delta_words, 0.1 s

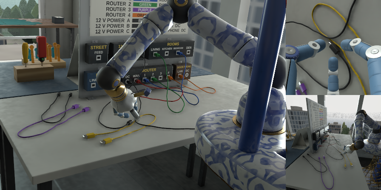R -6 456 1130, 32 70 64, -30 71 -64, 29, tips 0 -23 147, 19 11 147, -20 11 146. Base. Camera 1315, 2 32 95, 100 -7 0

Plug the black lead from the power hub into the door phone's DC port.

R left 3 down 1 tipaway 0t500500500i500500499
